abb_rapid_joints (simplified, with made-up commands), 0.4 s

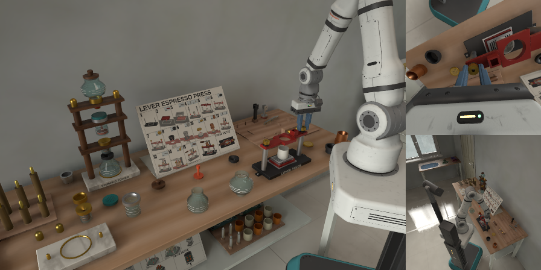R joints 47 16 142 0 22 -170, 278 -237 146, 0 0 -100, 84 54 0, 24. Torso joints 539. Base. Camera 308 952 717, 29 -83 -47, -95 -32 -2
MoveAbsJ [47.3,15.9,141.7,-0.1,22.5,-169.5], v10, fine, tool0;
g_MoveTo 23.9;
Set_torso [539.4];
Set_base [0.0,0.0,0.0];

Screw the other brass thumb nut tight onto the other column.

MoveAbsJ [47.3,15.9,141.7,-0.1,22.4,-163.6], v10, fine, tool0;
g_MoveTo 15.9;
